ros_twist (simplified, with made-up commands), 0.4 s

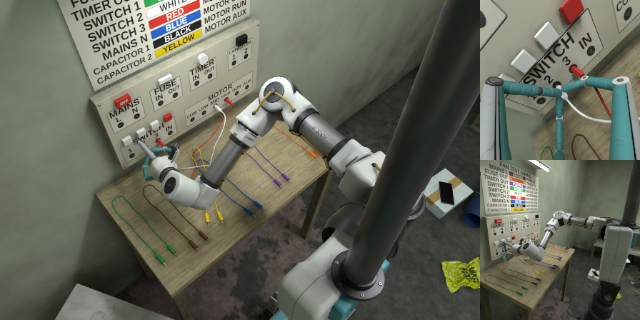R 740 21 103, 92 -15 -37, -40 -26 -88, 5, tips 0 -3 163, 11 4 168, -11 5 167. Base. Camera -17 295 1036, 44 -41 -80, -66 -75 1

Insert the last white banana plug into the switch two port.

twist: {linear: {x: 0.021, y: -0.002, z: 0.002}, angular: {x: 0.00, y: 0.00, z: 0.00}}
gripper: {position: 0.000}
thumb: {thumb_x: 0.000, thumb_y: 0.000, thumb_z: 0.000}
index: {index_x: 0.000, index_y: 0.000, index_z: 0.000}
middle: {middle_x: 0.000, middle_y: 0.000, middle_z: 0.000}
cmd_vel: {linear: {x: 0.000, y: 0.000}, angular: {z: 0.000}}
